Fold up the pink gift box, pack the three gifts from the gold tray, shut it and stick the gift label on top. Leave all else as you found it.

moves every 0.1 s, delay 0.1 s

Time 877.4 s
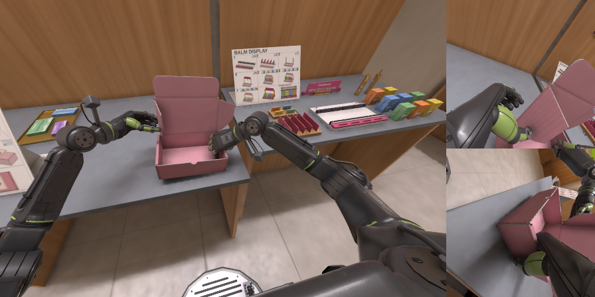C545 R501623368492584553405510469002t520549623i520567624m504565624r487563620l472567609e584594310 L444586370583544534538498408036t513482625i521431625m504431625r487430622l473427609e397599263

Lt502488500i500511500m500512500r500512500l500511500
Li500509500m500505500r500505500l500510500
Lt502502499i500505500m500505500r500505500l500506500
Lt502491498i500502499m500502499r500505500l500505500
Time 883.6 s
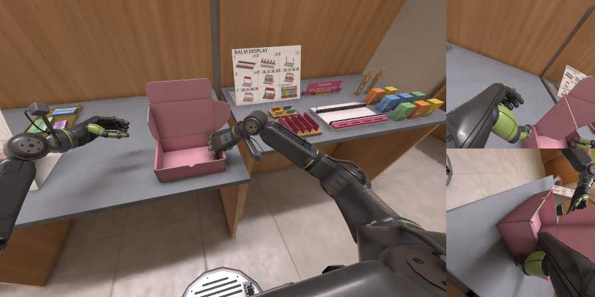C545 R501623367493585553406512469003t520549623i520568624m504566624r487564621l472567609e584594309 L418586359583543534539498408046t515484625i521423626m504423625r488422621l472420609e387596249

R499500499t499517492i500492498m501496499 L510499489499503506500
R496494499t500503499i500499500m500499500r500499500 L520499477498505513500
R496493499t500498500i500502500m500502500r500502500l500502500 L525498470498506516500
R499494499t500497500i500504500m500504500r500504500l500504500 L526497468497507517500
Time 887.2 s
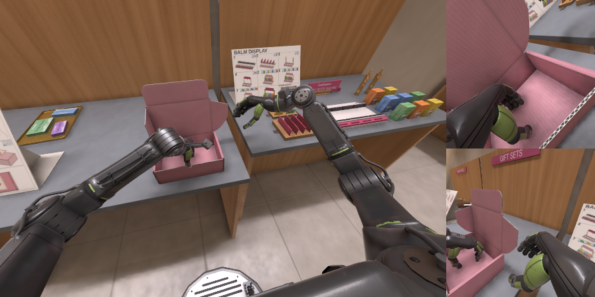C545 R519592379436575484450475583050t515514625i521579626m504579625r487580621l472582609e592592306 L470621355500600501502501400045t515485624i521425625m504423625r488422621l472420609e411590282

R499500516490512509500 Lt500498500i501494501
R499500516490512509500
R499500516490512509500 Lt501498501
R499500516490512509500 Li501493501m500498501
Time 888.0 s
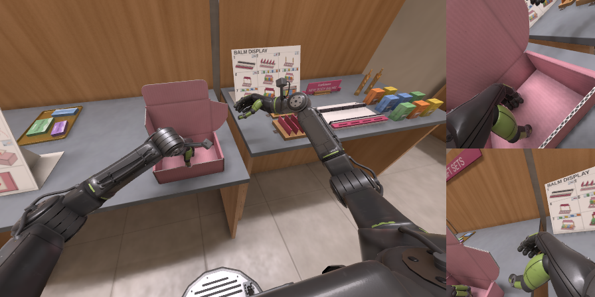C545 R518592393414550492488495599050t515514625i521579626m504579625r487580621l472582609e588595307 L470621355500600501502501400047t515484625i521420626m504423625r488422621l472420609e411590282

R499500509495507505500
Li501498501
Li501498501
Li501499501m500498501
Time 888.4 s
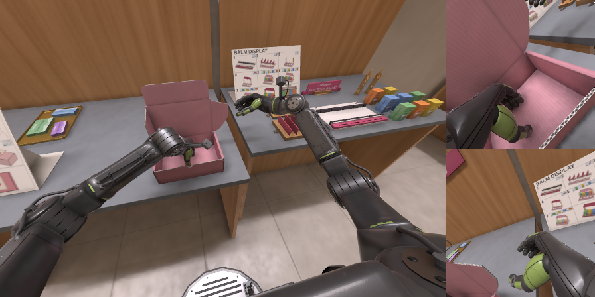C545 R518591395411546495494499600050t515514625i521579626m504579625r487580621l472582609e587596307 L470621355500600501502501400047t515484625i521421626m505423626r488422621l472420609e411590282

R499500501
Li501499500
R494503505 Lt501497500
R485509513499499500500 Lt501497499
R476512514 Li501500500
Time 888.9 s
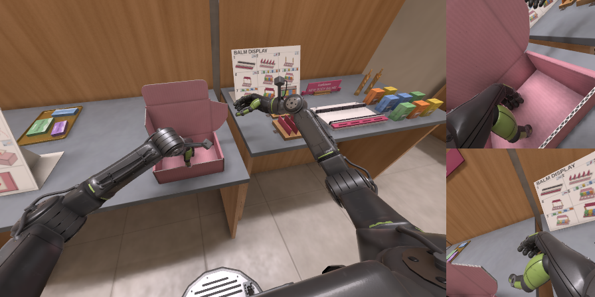C545 R513594399411546494493500600050t515514625i521579626m504579625r487580621l472582609e584595309 L470621355500600501502501400047t515484625i521421626m505423625r488422621l472420609e411590282

R470511507500499500500 Li500501500m499498501
R473508495 Lm499498501
R480504484500500500500
R490502476e512508489 Lt501495500
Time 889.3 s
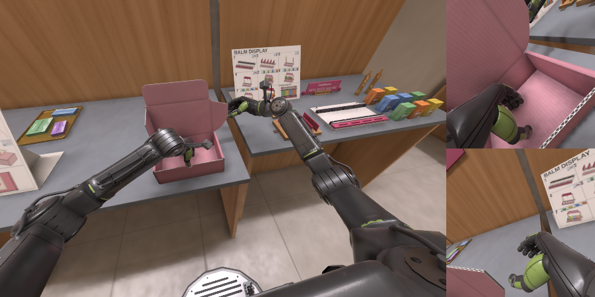C545 R504597395411546493493500600050t515514625i521579626m504579625r487580621l472582609e579598309 L470621355500600502502502400048t515485624i521421625m504423625r488422621l472420609e411590282

R498500473e519508486 Li501501500m499497501
R499498472 Le499502498
R495494472 Lt501494500i501502500
R489490475t502497500
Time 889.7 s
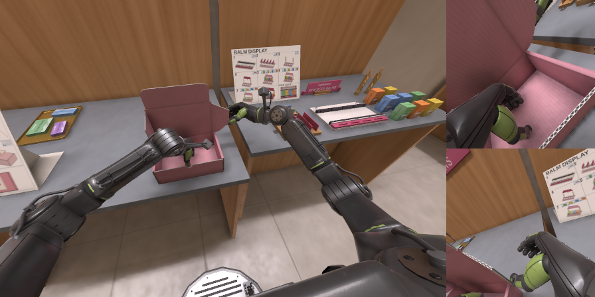C545 R503596385411546494493500600047t513517624i521579626m504579625r487580621l472582609e586601303 L470621355500600502502502400048t514485624i521421625m504423625r488422621l472420609e410589282

R484489478t503496500 L498515496
R479488484t503495500 Lm500496501
R474488490t504493501 Lt502494500i501503500
R472490495
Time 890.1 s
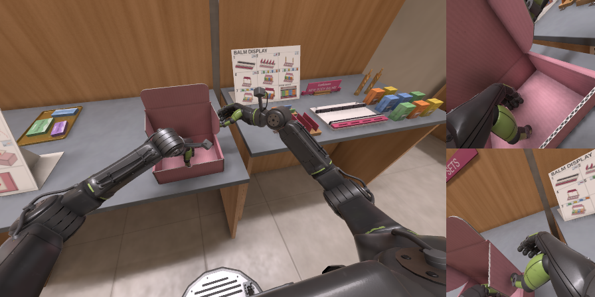C545 R494591377411546494493500600050t514515624i521579626m504579625r487580621l472582609e584602303 L470621355500600501502501400048t515485624i521421625m504423625r488422621l472420609e410589282

R473493501t505495501 Lt502493500i501504500
R480496504t504497500
R490498502 Li500505500m499497501
R497499501t503500500
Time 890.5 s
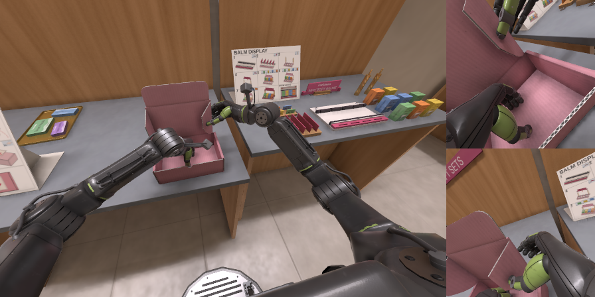C545 R488589378411546493493500600053t516511625i521579626m504579625r487580621l472582609e579602306 L470621355500600501502501400048t515484624i521421625m504422625r488422621l472420609e410589282

Rt502501500 Li500506500
Rt502502500
R495500502t499500500i500488500m500488500r500488500l501487500
R488500505t499500500 Li500507500
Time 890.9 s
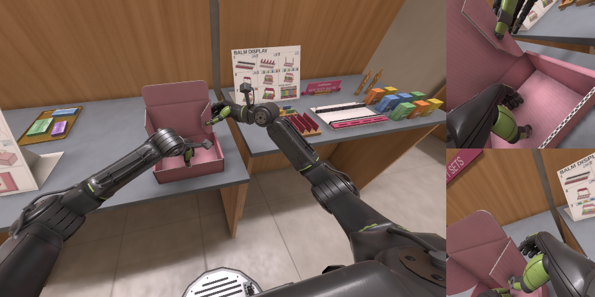C545 R488589378411546494493500600050t516511624i521577626m504577626r487577621l472579609e578602307 L470621355500600501502501400048t515484624i521421625m504422625r488422621l472420609e410589282

R486500505i500487500m500487500r500488500l500488500 Lm500498501
R491500503i500487500m500487500r500488500l500488500 Li500508500
Rt501509499i500497499m500500499r500496500l500496500 Lt502493500
hold
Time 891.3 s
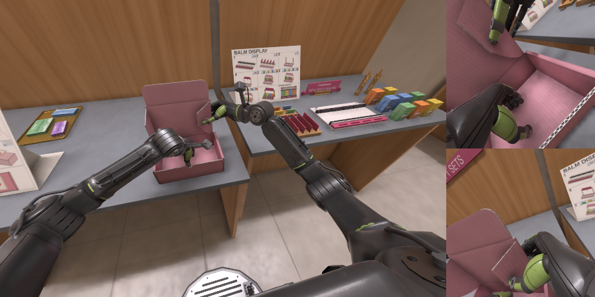C545 R484589380411546493493500600034t515512624i521561626m504561626r487562622l472563609e575601308 L470621355501600502502502400048t515485624i521421626m504422625r488422621l472420609e410589282

Rt501513499i500499499m500500499r500496500l500497500 Lt502492500i500508499
hold
Li500509499
Rt500507500i499496500m500497500r501498499l500497500
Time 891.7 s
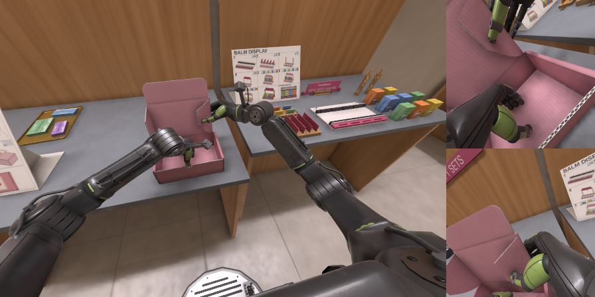C545 R484589380411546494493500600025t516521624i521561625m504562625r487560622l472560609e575601308 L470621355500600501501501400043t515483625i521429625m504421625r488422621l472420609e410589282

Rt500508499i499495499m500497500r501498499l500497500 Li500501500
Rt500510499i500494499m500496500 Li500499500m500500501
Rt500511498i500493498m500496499l501497500 Lt501493499i500497500
Rt501511498i500493498m501496499r500498499l501499500 Li500496500
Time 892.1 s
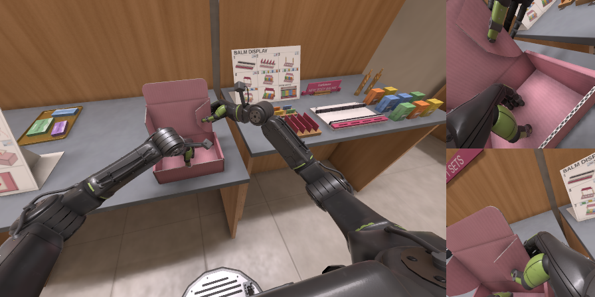C545 R484589380411546494493500600016t515526624i521557625m504558625r488559621l472558609e575601308 L470621355500600501501501400043t515483625i521429625m504421625r488422621l472420609e410589282

Rt501511497i500493498m501496499r500499500l501498500 Li500495500m500501501
Rt501511497i500493498m500496499l500498499 Li500495501m500501502
Rt501510498i499493498m500496499 Li500495501
Rt501510498i499493498m500496499r500499500l500498499 Lt501494500m500502502
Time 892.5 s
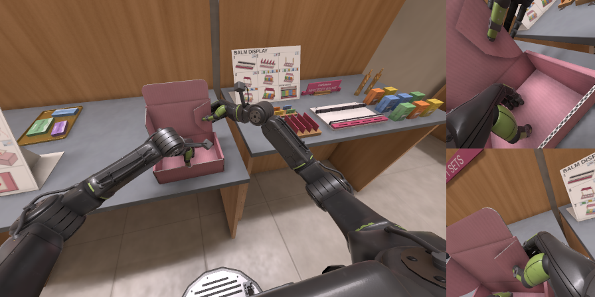C545 R484590380411546494493500600005t516533622i521553624m504554624r488558621l472555609e575601308 L470621355500600501501501400044t515483624i521426625m504421625r488422621l472420609e410589282

Rt501511497i499492498m500495499l500501500 Li500495501
Rt501512497i500491498m500495499 Li500495501
Rt501514496i499490497m500494499r500499500 Li500495500
R500502502t501512497i499491497 Lt500498500i500495500
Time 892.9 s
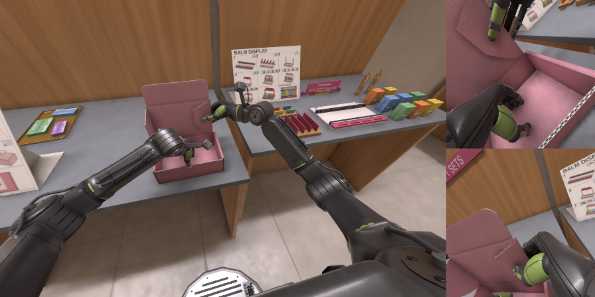C545 R484589380411546494493500600003t516533623i521551625m504552625r488557621l472556609e575601308 L470621355500600502501502400042t516481624i521424625m504422626r488422621l472420609e410589282

Rt501509498i499494498 Li500495500m501501501
Rt501507499i500495499m500497499 Lt500499500
Rt500506499i500496499l500501500 Li500499500
Rt500505499i500497499 Lt499500500
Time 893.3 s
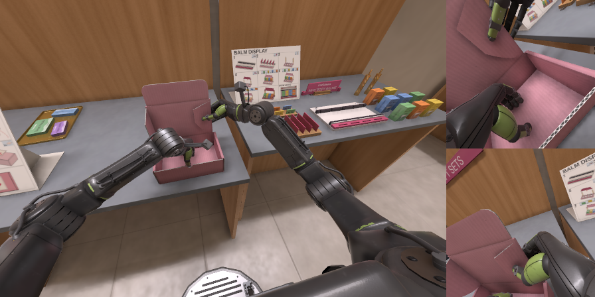C545 R484589380411545494493500600004t516532624i521550625m503551625r488556621l472557609e575601308 L470621355500600502502502400044t516481624i521420625m504422625r488422621l472420609e410589282

Rt500503499i500498499m501498499 Li500500501
Rt500502500i500499500m500499500 Lt499501500i500501500
Rt500501500i500500501m500501500 Lm500501501
Rt500498500i500502500m499503500r500503500l500502500 Lt499501500i500501500
Rt500496500i500505500m500505500r500505500l500504500 Lt499502501
Rt499489500i500515500m500512500r500512500l500509500 Li500502500
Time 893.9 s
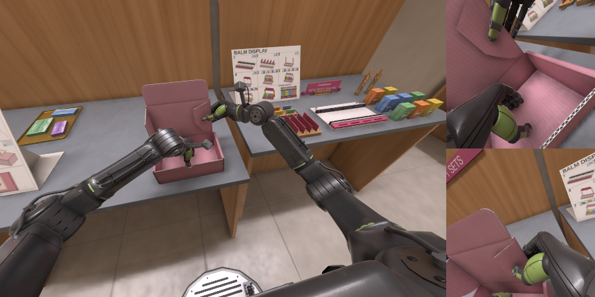C545 R485590380411546494493500600009t516529625i521551626m503554625r488558621l472559609e575601308 L470621355500600502502502400045t516482624i521421625m504423625r488422621l472420609e410589282

Rt499479499i500529498m500523500r500517500l499518501 Lm500500501
Rt499479498m500519500l500514501 Lt499503501
Rt500483498i500514499m500513500r500510500l500512500 Li500502500
R499499500t500490499 Lm500499501
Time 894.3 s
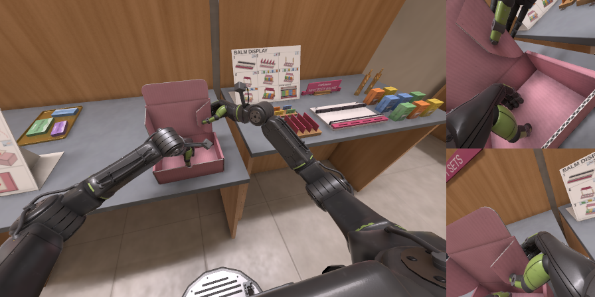C545 R484590380411546494493500600055t515506623i521578624m503576625r488575621l472576610e575601308 L470621355500600501502501400044t516482625i521421625m504424625r488422621l472420609e410589282

Rt502496500 Li500503500
Rt501500500i500499500m501500500 Lt498504500
Rt500503501
Rt500505501 Lm500498501
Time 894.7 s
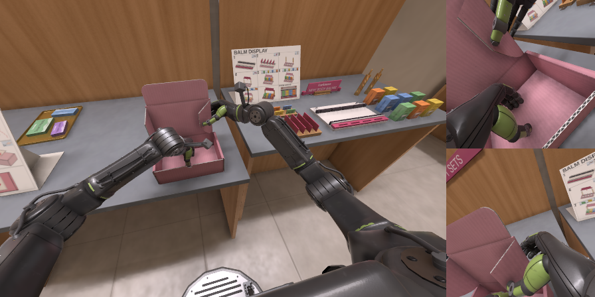C545 R484590380411546494493500600060t515503623i521578625m504577625r488577621l472579609e575601308 L470621355500600501502501400044t515483624i521422625m504424625r488422621l472420609e410589282

Rt500507501 Lt498504500i500503500
Rt501507500
Rt500507500 Lt498505500i500504500m500497501
Rt500507500
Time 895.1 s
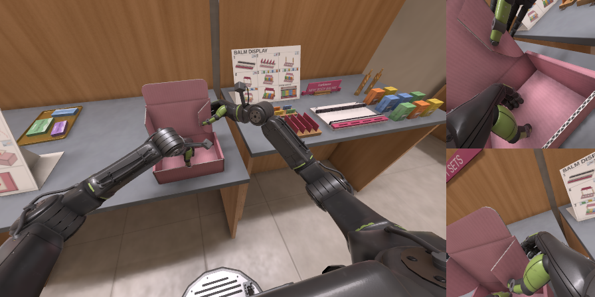C545 R484590380411546494493500600055t515508624i521577625m504577625r488577621l472579609e575601308 L470621355500600502502502400045t515483624i521422625m504424625r488422621l472420609e410589282

hold
Rt500506500 Lt498505501m500496501
hold
hold
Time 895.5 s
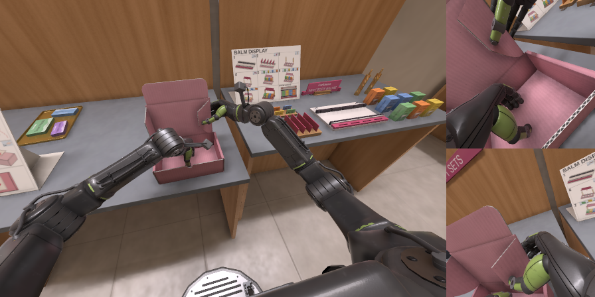C545 R484590380411546494493500600050t515512624i521577625m504577625r488577621l472579609e575601308 L470621355501600502502502400045t515483624i521422625m504424625r488422621l472420609e410589282

Rt500503501 Lt498506501i500505500
Lm500496501
hold
R499499500t500502500 Lt498507501m500496501
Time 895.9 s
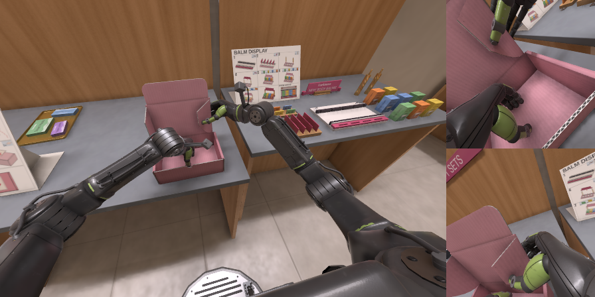C545 R484590380411546494493500600049t515513625i521577625m504577625r488577621l472579609e575601308 L470621355501600501502501400045t515483624i521422626m504423625r488422621l472420609e410589282

hold
R499499500t500501500
Li500505500
R505499497 Lt497507500
R514500493t500501499 Lt497508500
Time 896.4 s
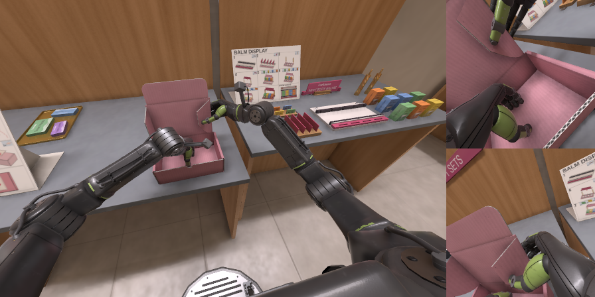C545 R485590380411546494493500600049t515513625i521577625m504577625r488577621l472579609e576601307 L470621355501600501502501400045t515483625i521422626m504422625r488422621l472420609e411589282

R522501492
R523500494t500500499 Li500505499
R524499499t500499500
R523499502
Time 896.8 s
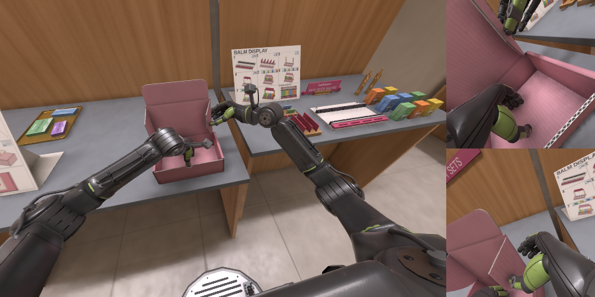C545 R494590378411546494493500600049t515513624i521577625m504577625r488577621l472579609e584601304 L470621355501600501502501400045t515483624i521424625m504422625r488422621l472420609e410589282

R524499506t500502500 Lt498508500m501498501
R524500508t500504500 Li500499500
R527499510 Lt498509500i500498500
R532499510
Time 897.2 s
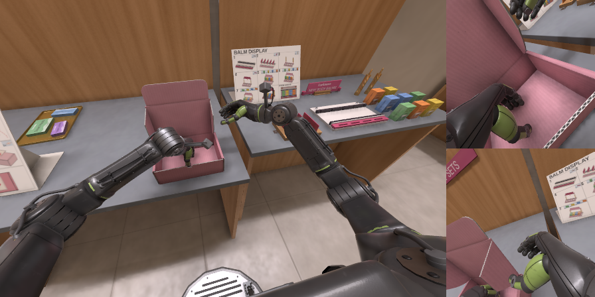C545 R505590381411546494493500600047t515515624i521577625m504577625r488577621l472579609e590599302 L470621355500600501502501400043t515483624i521427625m504422625r488422621l472420609e410589282

R525499506l501501500 Li500497501
R511500502 Li500496501m500499502
Li500495501
Li500494501
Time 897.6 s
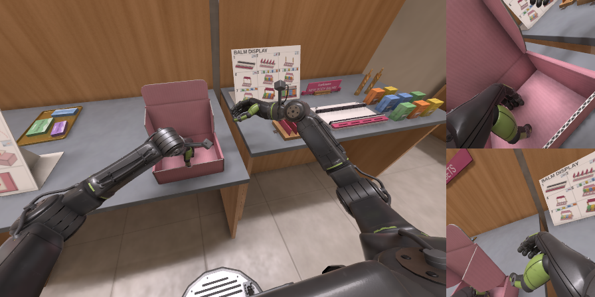C545 R513590383411546493493500600046t515516624i521577625m504577625r488577621l473580609e592598301 L470621355500600501502501400045t515484624i521427625m504421625r488422621l472420609e410589282

Lt498508501i501494501
R499499500 Lt498506501i501494501m500500502
Li501494501
R498499500 Lt501497500i500499500m500501500
Lt502490499i500503499m500502499
Lt502484498i499506499m500504499
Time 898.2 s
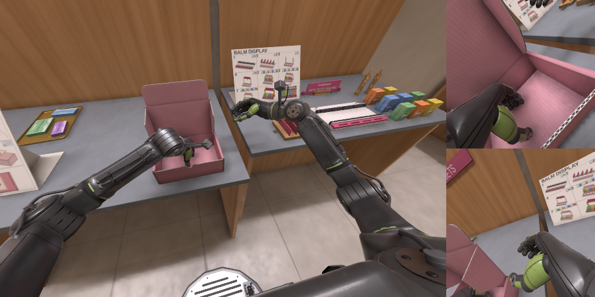C545 R513590383411546494493500600046t515516624i521577625m504577625r488577621l473580609e592598301 L470621355500600502502502400051t513488625i521423626m504421625r488422621l472420609e410589282

R499499499 Lt502481498i499508499m500505499
hold
R502499498t500492500i500507500m500508500r500508500l500507500 L498513497t502486498
R512497490500500499500t500491500i500509500m500509500r500509500l500509500 L498505497t502494499i500505499m500499500r500499500l500499500
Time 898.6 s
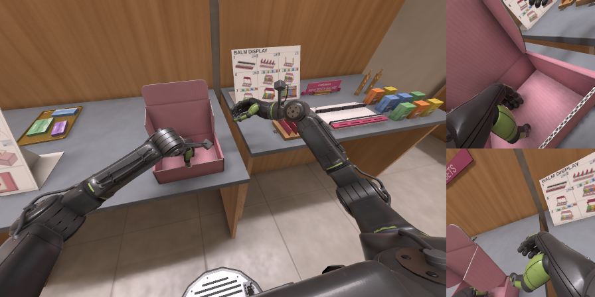C545 R514590383411546494493500600048t515515624i521579625m504579625r488579621l473582609e593598301 L470621355501600501502501400036t514476623i521424625m504425624r488422621l472420609e410589282

R524493483501500496500 L497494496498499501500t501505501i500499501m500497501r500498500l500498500
R532481483503499490500l500502500 L496481496498497501500t500513502i500496501m500495501
R535470487505499484500 L496467497500494500500
R537466491505499482500 L495459496500492500500t500507500
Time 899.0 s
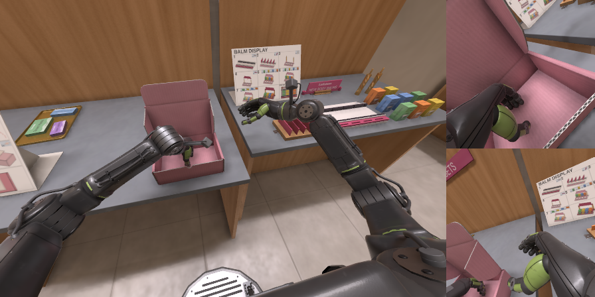C545 R525585377416555495492498600063t515508624i521586625m504586625r488586621l473589609e604591296 L469616354500600499505499400044t515481624i521423626m504422625r488421621l472419609e410586282

R537467493505499482500 L495456492500492500500t500503500
R536467493506499482500 L498458483500493500500e499481508
R535467491506499481500 L499462472500494500500
R534467488505499481500 L496467463500494500500e490481501
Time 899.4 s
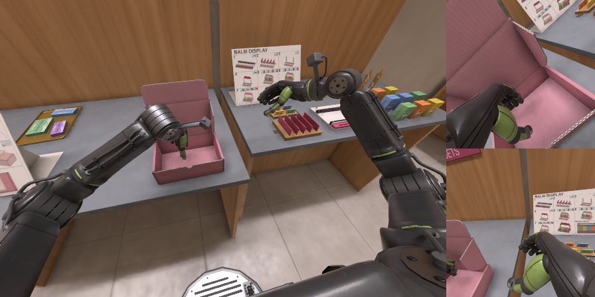C545 R544570374437578500489491599063t515508624i521586625m504586625r488586621l473589609e612577296 L468597347500600500517500401050t515486624i521421626m504420625r488421621l472418609e409579285

R533467487505499482500 L491473459500496500500e479472496
R532468485505499482500 L480480461501501500500e465468485
R532469484505499482500 L468486467503506500500e455475471
R531468482506499482500 L460490476505512500500e453489459
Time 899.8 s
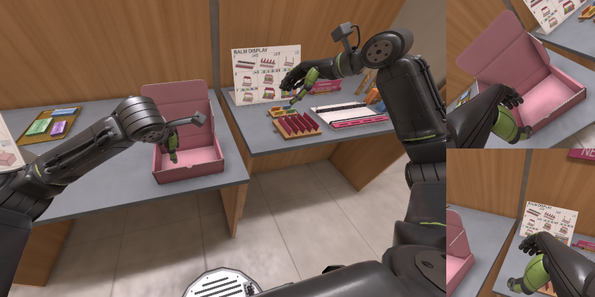C545 R560557369460592506485487598063t515508624i521586625m504586625r488586621l473589609e616566296 L460588331500600503517503401050t515486624i521421626m504420625r488421621l472418609e395567279

R531468481506499481500 L457493482506515500500e453499449
R531469480505500481500 L457495485506516499500e460506444
R529471480505500483500 L457495485506516499500e466504440
R524476484504499486500 L457495486506516500500
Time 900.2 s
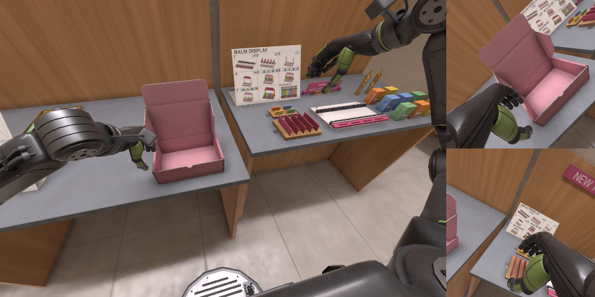C545 R573545362483598513480484597064t515508624i521586625m504586625r488586621l473589609e619558294 L444586326502599511496511401050t515486624i521421626m504420625r488421621l472418609e378568255

R518482488503499489500 L459495487506515500500
R509490493502500494500 L467496489505513500500
L476497492504510500500
L487498496
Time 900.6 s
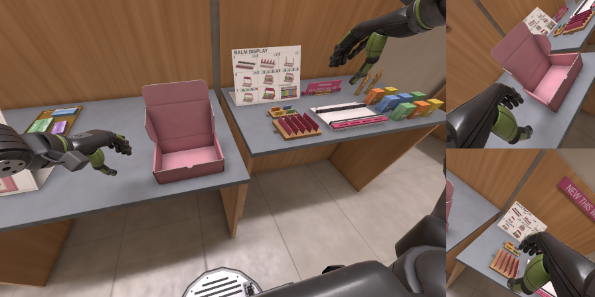C545 R580539359496598517477483596064t515508624i521586625m504586625r488586621l473589609e619555294 L428584321505598519474520405050t515486624i521421626m504420625r488421621l472418609e371565233

R500500500
L500500499500500500500
hold
hold
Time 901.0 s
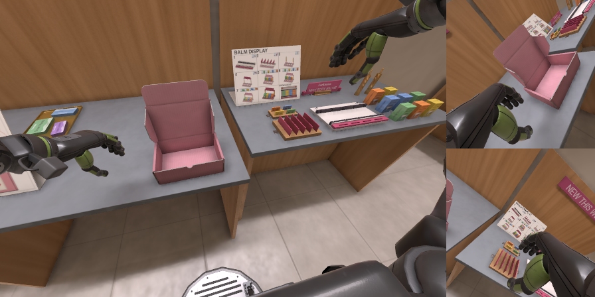C545 R580539359496599517477483596064t515508624i521586625m504586625r488586621l473589609e619555294 L426584321505598520473520406050t515486624i521421626m504420625r488421621l472418609e370564231

hold
L500499499
R500499498 L499499498
R500498497
L499499498
hold
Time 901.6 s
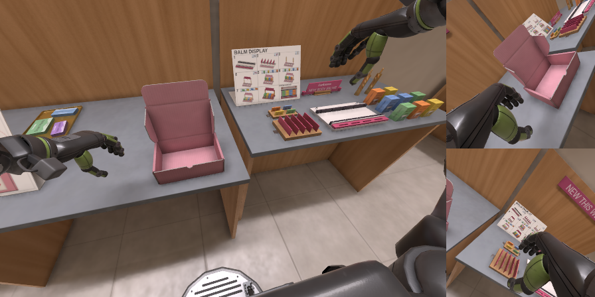C545 R580539358496599517477483596064t515508624i521586625m504586625r488586621l473589609e619555294 L426584320505598519473520406050t515486624i521421626m504420625r488421621l472418609e370564231

R500499499
hold
B501503502
B504508508
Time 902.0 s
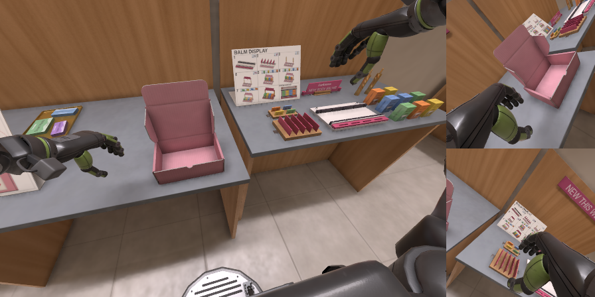C545 R580539358496598517477483596064t515508624i521586625m504586625r488586621l473589609e619555294 L426584320505598520473520406050t515486624i521421626m504420625r488421621l472418609e370564231

B507516517
B511525527
B514534536
B517541543
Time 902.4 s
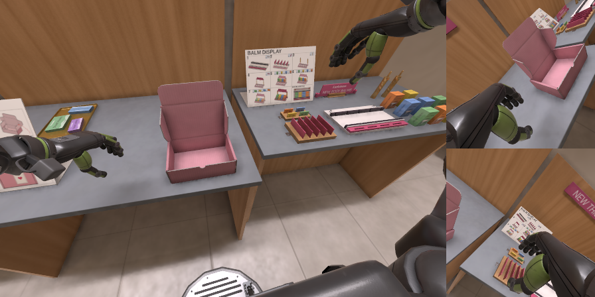C545 R579539358495598517477483596064t515508624i521586625m504586625r488586621l473589609e617555294 L425584320505598520473520406050t515486624i521421626m504420625r488421621l472418609e369564230

B519547549
B521552555
B522556559
B523561564
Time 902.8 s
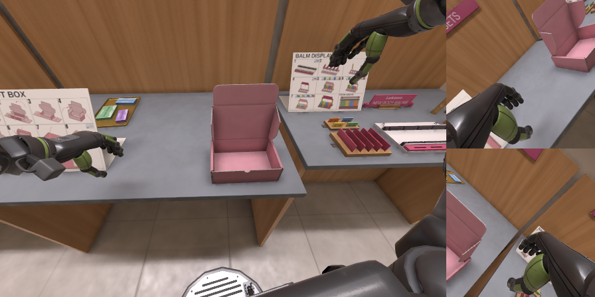C545 R580539358496599517477483596064t515508624i521586625m504586625r488586621l473589609e623555290 L426584320505598519473520406050t515486624i521421626m504420625r488421621l472418609e373564232

B524563566
B525565568
B525565568
B524564568
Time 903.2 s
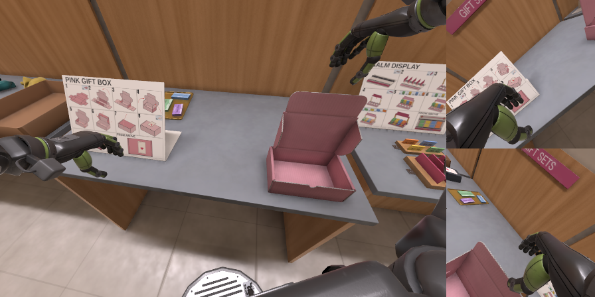C545 R580539358496599516477483596064t515508624i521586625m504586625r488586621l473589609e619555293 L426584320505598519473520406050t515486624i521421626m504420625r488421621l472418609e370564230

B523561565
B523559562
B522555557
B520550553
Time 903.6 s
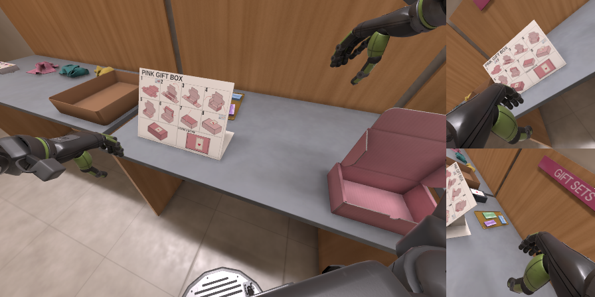C545 R580539358496599517477483596064t515508624i521586625m504586625r488586621l473589609e624555290 L426584320505598520473520406050t515486624i521421626m504420625r488421621l472418609e374564232

B517543546
B515536539
B513530532
B509522523
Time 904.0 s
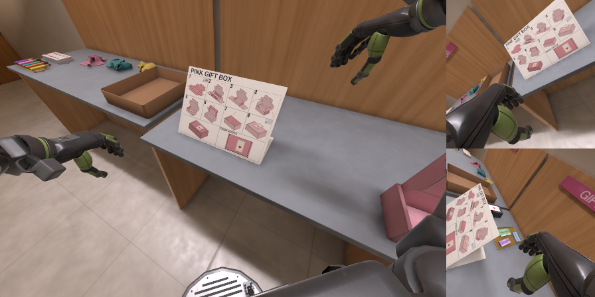C545 R581539358496599517477483596064t515508624i521586625m504586625r488586621l473589609e620555293 L427584320506598520473520406050t515486624i521421626m504420625r488421621l472418609e371564230

B506513514
hold
B506498503
B516492505
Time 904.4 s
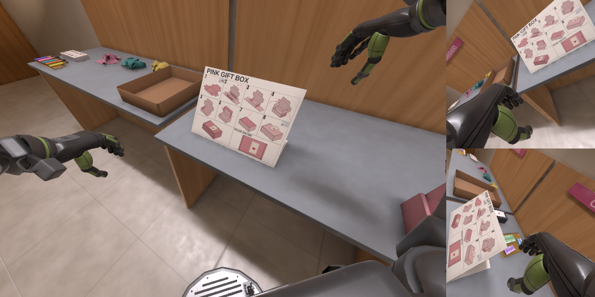C545 R581539358496598517478482596064t515508624i521586625m504586625r488586621l473589609e620555294 L427584321505598520473521406050t515486624i521421626m504420625r488421621l472418609e370564232

B528486509
B538481512
B547478515
B553476517
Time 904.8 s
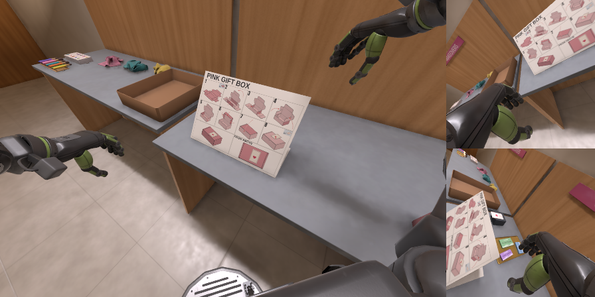C545 R580539359496599517477483596064t515508624i521586625m504586625r488586621l473589609e619555295 L426584321505598520473520406050t515486624i521421626m504420625r488421621l472418609e370564232

B556474518
B555474518
B554474517
B550476516
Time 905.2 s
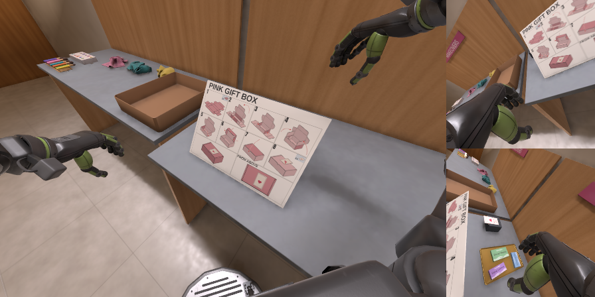C545 R580539358496599517477483596064t515508624i521586625m504586625r488586621l473589609e619555290 L426584320505598519473520406050t515486624i521421626m504420625r488421621l472418609e369564228

B543479514
B533484511
B523489507
B512495504
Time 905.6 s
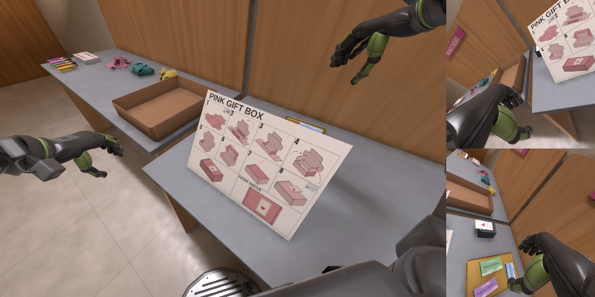C546 R580539357496599516477483596064t515508624i521586625m504586625r488586621l473589609e619555292 L426584319505598519473520406050t515486624i521421626m504420625r488421621l472418609e369564228

hold
hold
hold
hold
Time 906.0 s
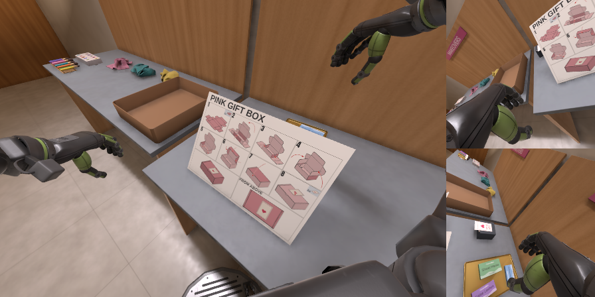C545 R580539358496598517477482596064t515508624i521586625m504586625r488586621l473589609e619555294 L426584320505598520473520406050t515486624i521421626m504420625r488421621l472418609e370564231

hold
hold
hold
hold
